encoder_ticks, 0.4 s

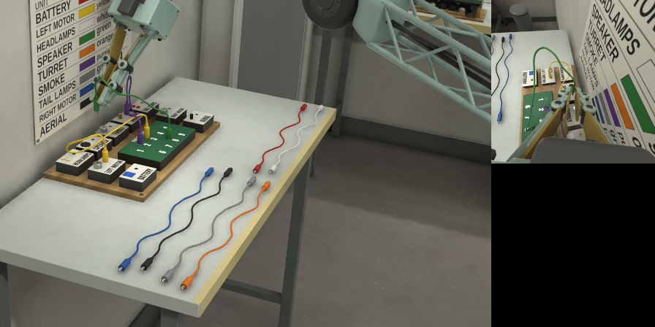R joints 24 72 27 36 87 -101, 1093 -265 913, 18 57 -80, 96 -29 0, 10. Torso joints 25. Camera 310 1178 1577, 27 -86 -44, -94 -34 8
2326,2864,2358,2460,3038,894,10,25

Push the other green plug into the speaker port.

2325,2900,2329,2473,3046,874,0,25
